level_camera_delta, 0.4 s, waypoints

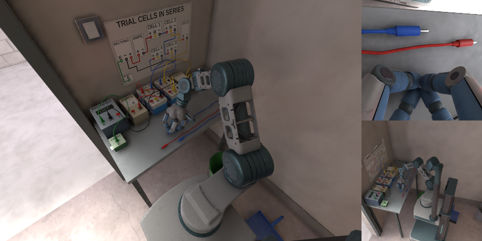R -53 672 499, -33 90 -28, -94 -31 12, 3, tips 0 -13 156, 9 0 155, 0 9 155, -13 0 156. Base. Head -34 50. Camera 696, 0 77 64, 100 0 0

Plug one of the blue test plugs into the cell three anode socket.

R500494500500500500497t500510495i484500490m500485490r519500489 B500500500 E502500
